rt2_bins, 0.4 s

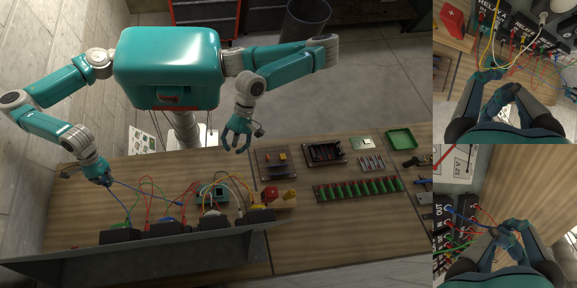R 510 -202 1068, 40 9 -91, -90 24 -37, 0, tips 0 22 80, 4 0 120, 0 -7 98, -7 0 122. L 424 249 1194, 58 -17 -80, 76 -24 60, 0, tips 0 -22 80, 15 0 123, 0 7 98, -15 0 123. Base. Camera 712 187 1860, -42 1 -91, 0 100 1

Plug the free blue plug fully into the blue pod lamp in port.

0 130 130 142 121 130 154 255 128 128 128 128 128 128 128 128 128 128 128 128 128 128 128 128 128 128 255 128 128 128 128 128 128 128 128 128 128 128 128 128 128 128
